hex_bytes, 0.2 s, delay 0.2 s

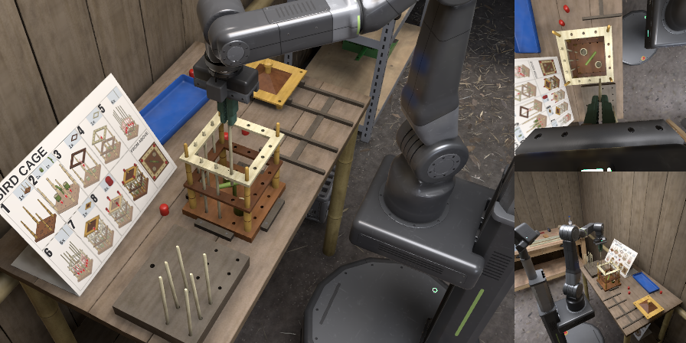R -52 752 813, 1 100 1, 89 0 -46, 6. Base. Camera 1081, 0 75 67, 100 0 0

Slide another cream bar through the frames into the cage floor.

8027FC8F8800800800FFF800800800
